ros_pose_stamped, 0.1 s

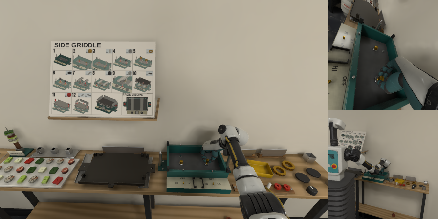R 580 -382 57, -1 0 -100, 71 71 -1, 10, tips 16 33 124, 24 58 125, 6 59 125, -10 43 56, -22 42 51. Base. Head -13 28. Camera 88 -26 680, 85 -20 -49, -23 -97 0
pose: {position: {x: 0.5803, y: -0.3817, z: 0.0574}, orientation: {x: -0.384, y: -0.923, z: 0.003, w: 0.005}}
gripper: {position: 0.0103}
thumb: {thumb_x: 0.0155, thumb_y: 0.0331, thumb_z: 0.1238}
index: {index_x: 0.0237, index_y: 0.0580, index_z: 0.1251}
middle: {middle_x: 0.0059, middle_y: 0.0588, middle_z: 0.1248}
ring: {ring_x: -0.0104, ring_y: 0.0427, ring_z: 0.0562}
little: {little_x: -0.0219, little_y: 0.0416, little_z: 0.0510}
base: {forward: 0.0000, left: 0.0000, turn_left: 0.000}
head: {pan: -0.228, tilt: 0.491}

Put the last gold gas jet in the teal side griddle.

pose: {position: {x: 0.5807, y: -0.3812, z: 0.0559}, orientation: {x: -0.382, y: -0.924, z: 0.005, w: 0.009}}
gripper: {position: 0.0000}
thumb: {thumb_x: 0.0164, thumb_y: 0.0398, thumb_z: 0.1219}
index: {index_x: 0.0228, index_y: 0.0540, index_z: 0.1239}
middle: {middle_x: 0.0058, middle_y: 0.0558, middle_z: 0.1237}
ring: {ring_x: -0.0102, ring_y: 0.0426, ring_z: 0.0563}
little: {little_x: -0.0214, little_y: 0.0412, little_z: 0.0515}
